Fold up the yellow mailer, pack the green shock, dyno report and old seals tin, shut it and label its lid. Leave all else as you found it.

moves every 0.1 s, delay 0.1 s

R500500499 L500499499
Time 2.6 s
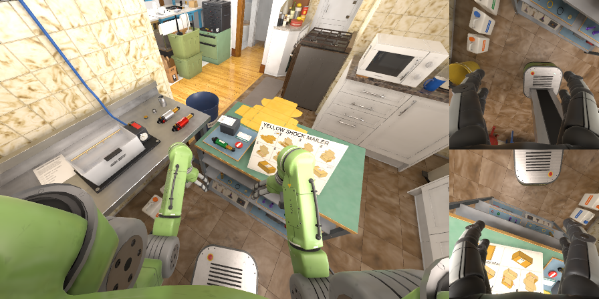C551 R551647309500600500402500517126t518426647i518574647m482574647r482426647e552612237 L462671334500600500598500482126t518574647i518426647m482426647r482574647e455626259 E510552

R500502499 L500502499
R500509499e500509500 L500509499e500509500
R500517499e500518500 L500518499e500518500
R500524499e500524500 L500524499e500523499
R500525499e500526500 L500525499e500524499
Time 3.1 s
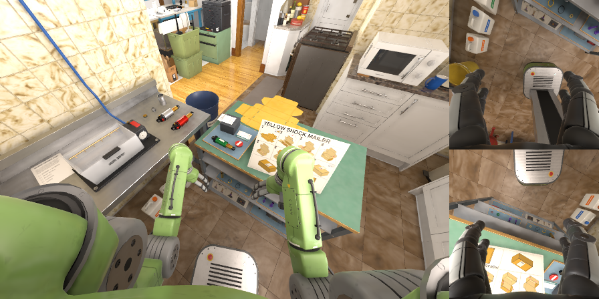C551 R551647309500600500402500517126t518426647i518574647m482574647r482426647e552611237 L462672334500600500598500482126t518574647i518426647m482426647r482574647e455625259 E510552

R500524499e500524500 L500523499e500524500
R500518499e500519500 L500518500e500521501
R500510499e500511500 L500510499e500514501
hold
L500500499
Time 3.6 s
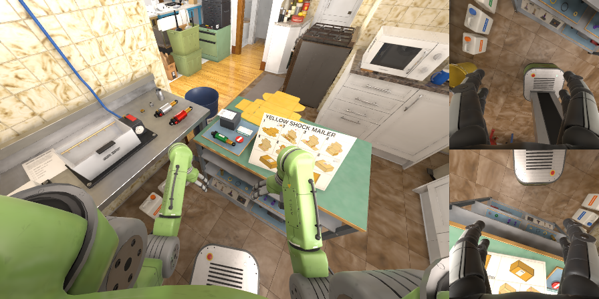C551 R551647309500600500402500517126t518426647i518574647m482574647r482426647e552612237 L462672334500600500598500482126t518574647i518426647m482426647r482574647e455626259 E510552

hold
hold
hold
B500495497
B500487493
B501477487
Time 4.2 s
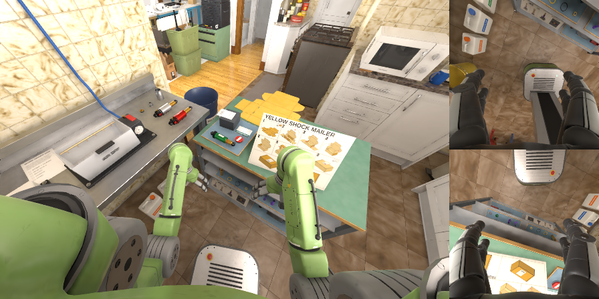C551 R551647308501600500402501517126t518426647i518574647m482574647r482426647e553612237 L462672334500600500598500482126t518574647i518426647m482426647r482574647e456627259 E510552

B501469482
B501460478
B501453474
B501447471
B501443468
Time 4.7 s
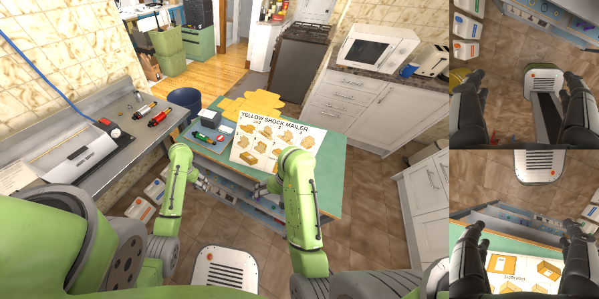C551 R551647308500600500402500518126t518426647i518574647m482574647r482426647e550612237 L462672334500600500598500482126t518574647i518426647m482426647r482574647e453627259 E510552

B501438465
B500435463
B500434463
B500433463
B501434463
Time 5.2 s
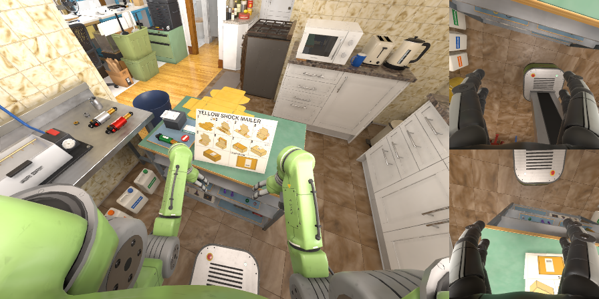C551 R551647308500600500402500517126t518426647i518574647m482574647r482426647e548612237 L462672333500600500598500482126t518574647i518426647m482426647r482574647e451627259 E510552

B501436464
B501440466
B501445469
B501451473
B501457476
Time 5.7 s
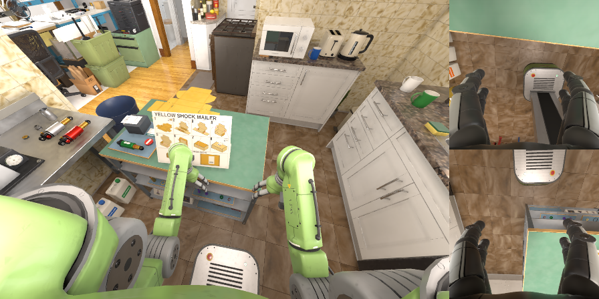C551 R550647308500600500402500517126t518426647i518574647m482574647r482426647e548612237 L461672334500600500598500482126t518574647i518426647m482426647r482574647e451627259 E510552

B501465480
B500473485
B500482490
B500491495
B500496501
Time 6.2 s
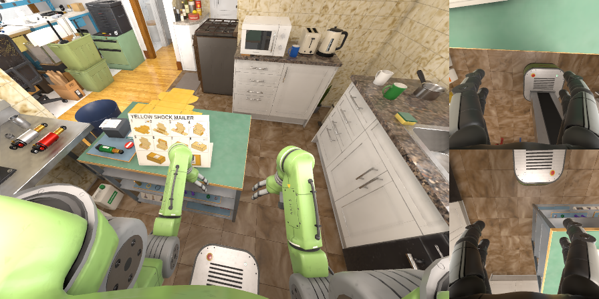C551 R550647309500600500402500517126t518426647i518574647m482574647r482426647e550612237 L461672334500600500598500482126t518574647i518426647m482426647r482574647e453627259 E510552

B500495508
B501489515
B501483522
B500476529
B500471535
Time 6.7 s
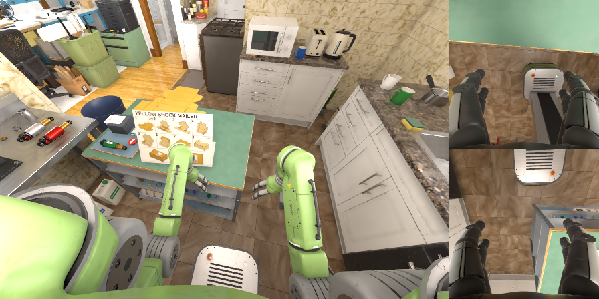C551 R551647308501600500402501517126t518426647i518574647m482574647r482426647e553612236 L462672334500600500598500482126t518574647i518426647m482426647r482574647e456627259 E510552

B501465542
B502461548
B502456554
B503452559
B503448565
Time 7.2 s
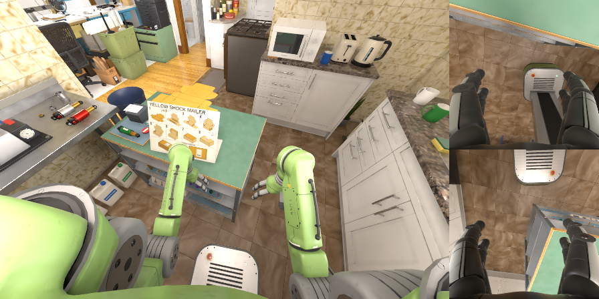C551 R551647309501600500402501517126t518426647i518574647m482574647r482426647e551612236 L462672334500600500598500482126t518574647i518426647m482426647r482574647e454627261 E510552

B504444570
B504441573
B505438576
B505436579
B505433583
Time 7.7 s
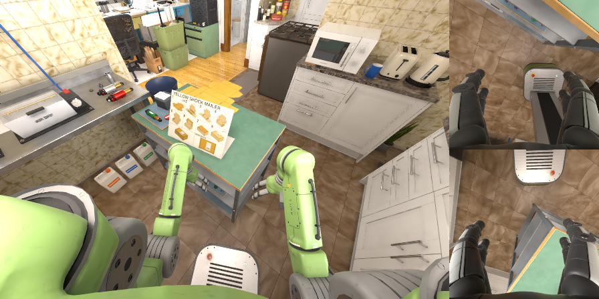C551 R551647309500600500402500517126t518426647i518574647m482574647r482426647e549612236 L462672334500600500598500482126t518574647i518426647m482426647r482574647e453627262 E510552

B505432585
B505431586
B506430587
B506430587
B506430587
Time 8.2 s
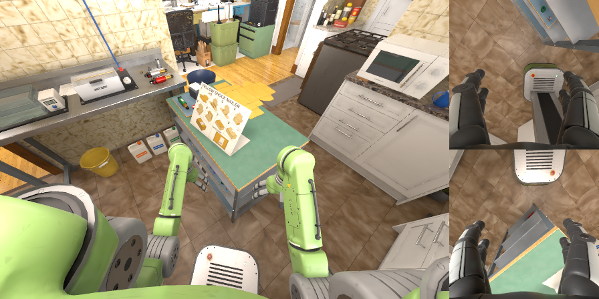C551 R551647309500600500402500517126t518426647i518574647m482574647r482426647e549612236 L462672334500600500598500482126t518574647i518426647m482426647r482574647e453627262 E510552

B505431585
B505433584
B505435582
B505436579
B504438576
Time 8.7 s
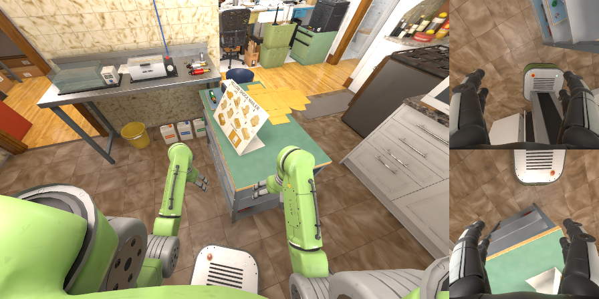C551 R551647309500600500402500517126t518426647i518574647m482574647r482426647e549612236 L462672334500600500598500482126t518574647i518426647m482426647r482574647e453627262 E510552

B504441573
B503445569
B503449563
B503453558
B502458552
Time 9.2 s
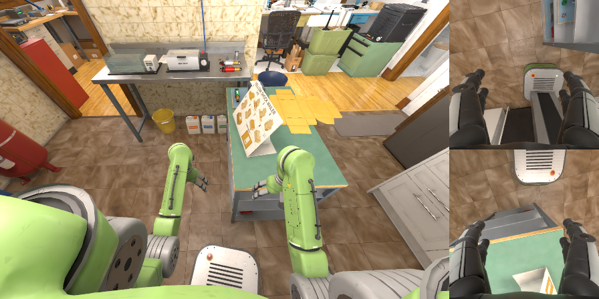C551 R550647309500600500402500517126t518426647i518574647m482574647r482426647e549612237 L461672334500600500598500482126t518574647i518426647m482426647r482574647e453627261 E510552

B501462547
B501467541
B501473534
B501478527
B500484520
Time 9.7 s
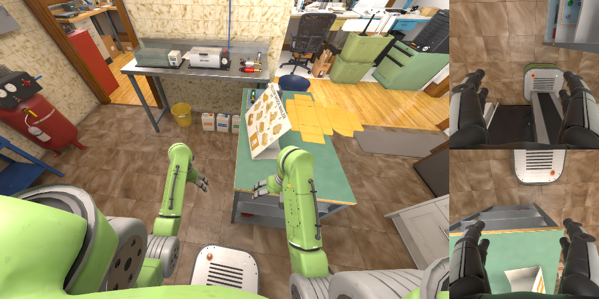C551 R550647309500600500402500517126t518426647i518574647m482574647r482426647e550612237 L461672334500600500598500482126t518574647i518426647m482426647r482574647e454627260 E510552

B500489513
B500495506
B500496502
B500493500
B500486500
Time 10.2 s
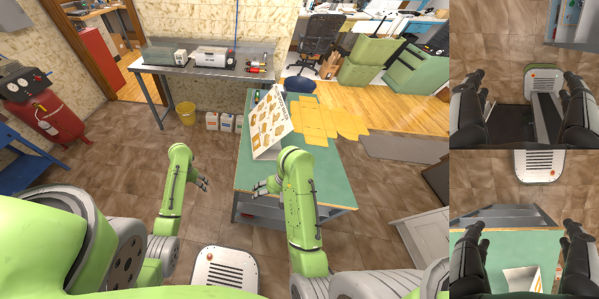C551 R551647309500600500402500517126t518426647i518574647m482574647r482426647e552612237 L462672334500600500598500482126t518574647i518426647m482426647r482574647e455627259 E510552

B500479499
B500472499
B500466500
B500461500
B500455500
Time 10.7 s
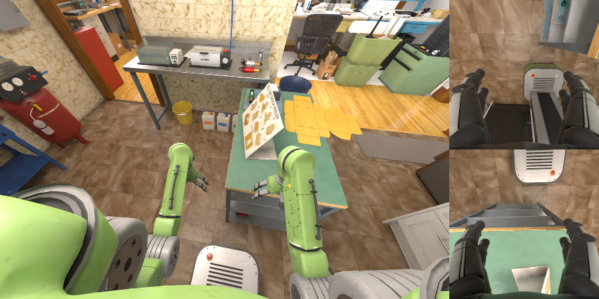C551 R551647308500600500402500517126t518426647i518574647m482574647r482426647e551612237 L462672334500600500598500482126t518574647i518426647m482426647r482574647e454627259 E510552

B500451499
B500446499
B500442499
B500438500
B500436500
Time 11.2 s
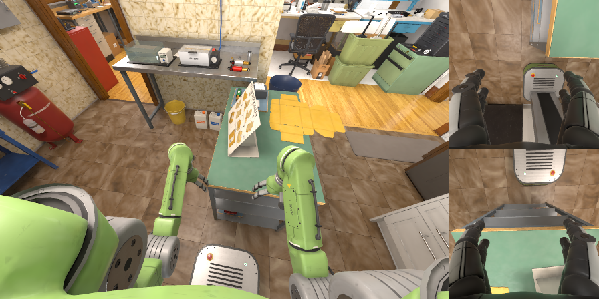C551 R551647308501600500402501517126t518426647i518574647m482574647r482426647e550612237 L462672334500600500598500482126t518574647i518426647m482426647r482574647e453627260 E510552

B500433499
B500431499
B500430499
B500430499
B500430499
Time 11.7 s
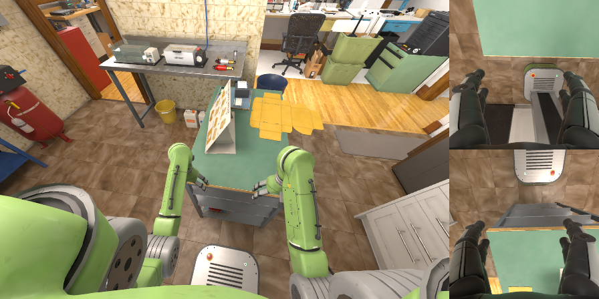C551 R551647309500600500402500517126t518426647i518574647m482574647r482426647e549612237 L462672334500600500598500482126t518574647i518426647m482426647r482574647e452627260 E510552

B500431500
B500433500
B500435499
B500438499
B500441499
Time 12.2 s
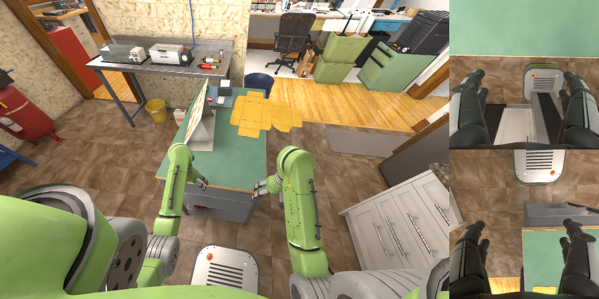C551 R551647309500600500402500517126t518426647i518574647m482574647r482426647e549612237 L461672334500600500598500482126t518574647i518426647m482426647r482574647e452627260 E510552

B500445500
B500449500
B500454500
B500460499
B500465499
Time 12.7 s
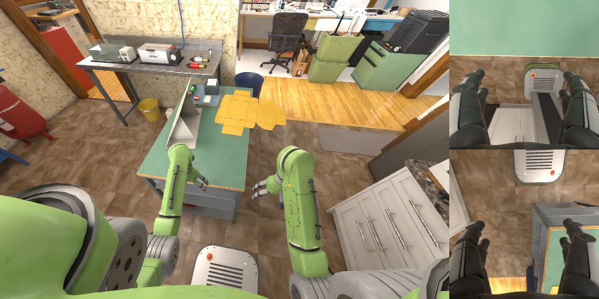C551 R550647309500600500402500517126t518426647i518574647m482574647r482426647e551612237 L461672334500600500598500482126t518574647i518426647m482426647r482574647e455627259 E510552

B500471500
B500477500
B500484500
B500490500
hold
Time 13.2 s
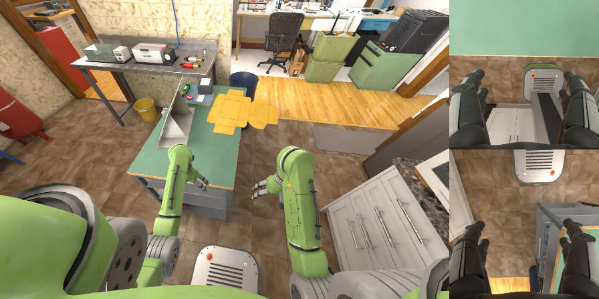C551 R550647309500600500402500517126t518426647i518574647m482574647r482426647e551612237 L461672334500600500598500482126t518574647i518426647m482426647r482574647e454627259 E510552

B500496504
B500492511
B500486518
B500481525
B500475531
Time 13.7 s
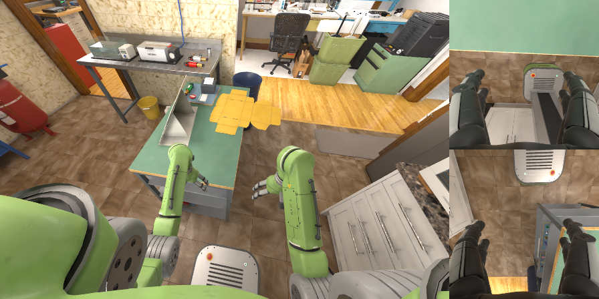C551 R551647308501600500402501517126t518426647i518574647m482574647r482426647e553612236 L462672334500600500598500482126t518574647i518426647m482426647r482574647e456627259 E510552

B501470538
B501466544
B501461550
B502457556
B502453561
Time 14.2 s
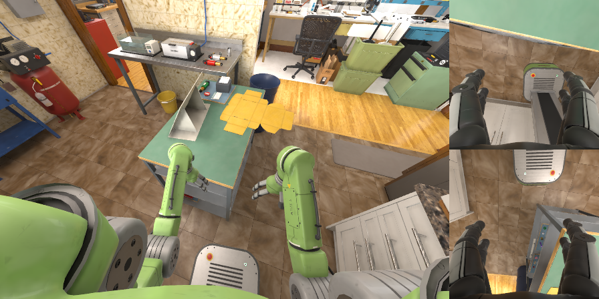C551 R551647309501600500402501517126t518426647i518574647m482574647r482426647e551612236 L462672334500600500598500482126t518574647i518426647m482426647r482574647e455627260 E510552

B502449566
B503445571
B504443574
B504439578
B504437581
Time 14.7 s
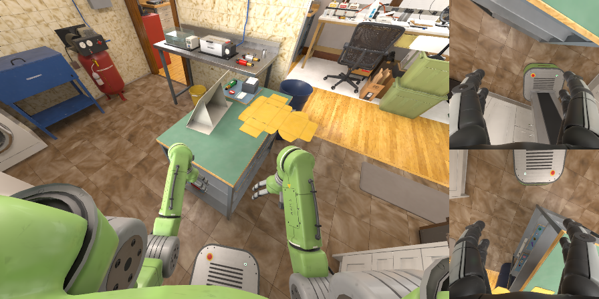C551 R551647309500600500402500517126t518426647i518574647m482574647r482426647e550612236 L462672334500600500598500482126t518574647i518426647m482426647r482574647e454627262 E510552

B504436582
B504434585
B504433587
B505432588
B505432587
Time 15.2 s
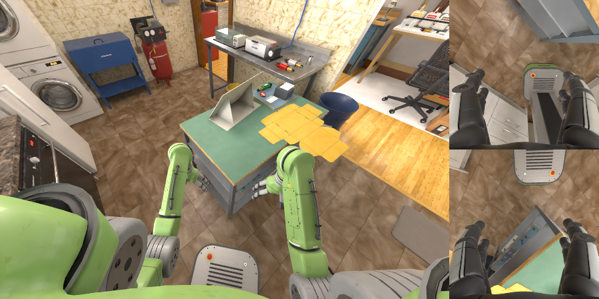C551 R551647309500600500402500517126t518426647i518574647m482574647r482426647e549612236 L462672334500600500598500482126t518574647i518426647m482426647r482574647e453627262 E510552

B505433586
B505434586
B504435584
B504436582
B504438580
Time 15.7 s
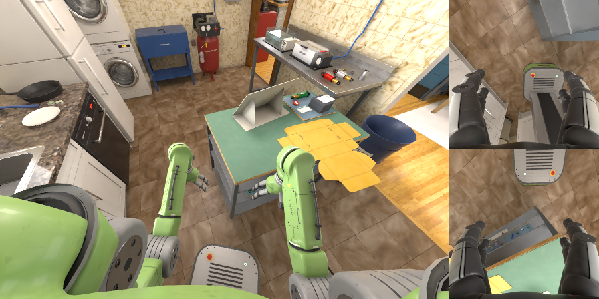C551 R551647309500600500402500517126t518426647i518574647m482574647r482426647e549612236 L462672334500600500598500482126t518574647i518426647m482426647r482574647e453627261 E510552

B504440577
B503443573
B503447569
B502451564
B502454559
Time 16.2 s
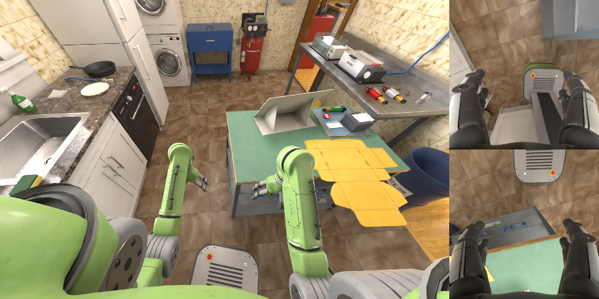C551 R550647309500600500402500517126t518426647i518574647m482574647r482426647e549612236 L461672334500600500598500482126t518574647i518426647m482426647r482574647e453627261 E510552

B501458554
B501462549
B501467542
B501472536
B500478529
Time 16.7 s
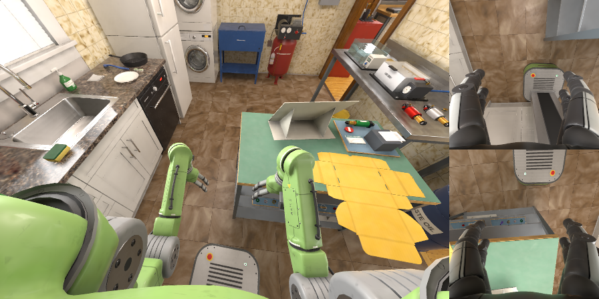C551 R550647309500600500402500517126t518426647i518574647m482574647r482426647e550612237 L461672334500600500598500482126t518574647i518426647m482426647r482574647e454627260 E510552

B500483523
B500488516
B500493509
B500496502
B499493500
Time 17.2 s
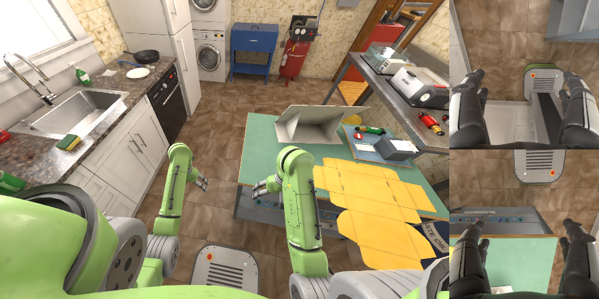C551 R551647309500600500402500517126t518426647i518574647m482574647r482426647e552612237 L461672334500600500598500482126t518574647i518426647m482426647r482574647e455627259 E510552

B497485500
B496475500
B494466499
B493459499
B492452500
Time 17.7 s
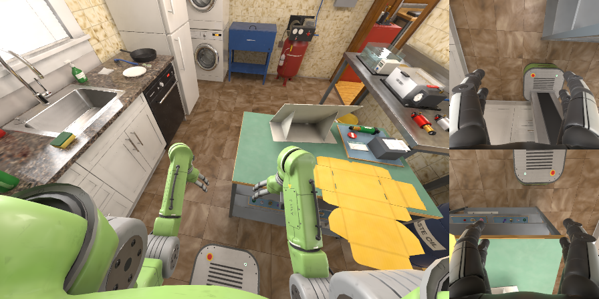C551 R552647308501600500402501518126t518426647i518574647m482574647r482426647e552612237 L463672333500600500598500482126t518574647i518426647m482426647r482574647e455627259 E510552

B491446500
B490441500
B489438499
B488435499
B488434499
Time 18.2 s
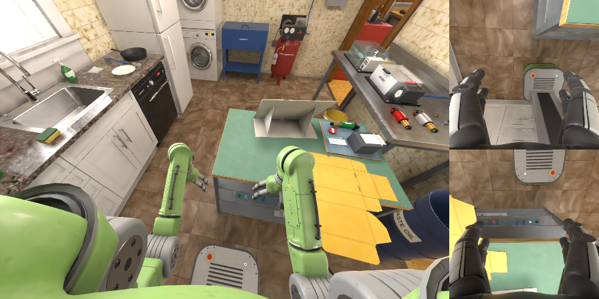C551 R551647308500600500402500517126t518426647i518574647m482574647r482426647e550612238 L462672334500600500598500482126t518574647i518426647m482426647r482574647e453627260 E510552

B489433500
B489434500
B489437499
B489441499
B491446500
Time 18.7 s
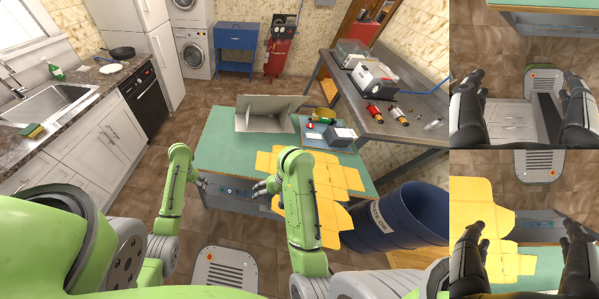C551 R550647309500600500402500517126t518426647i518574647m482574647r482426647e548612238 L461672334500600500598500482126t518574647i518426647m482426647r482574647e452627260 E510552

B492451500
B493458500
B494465500
B495474500
B497483499
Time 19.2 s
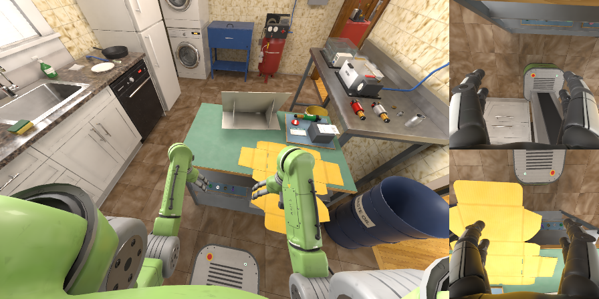C551 R550647309500600500402500517126t518426647i518574647m482574647r482426647e550612238 L461672334500600500598500482126t518574647i518426647m482426647r482574647e453627260 E510552

B498491499
hold
hold
hold
hold
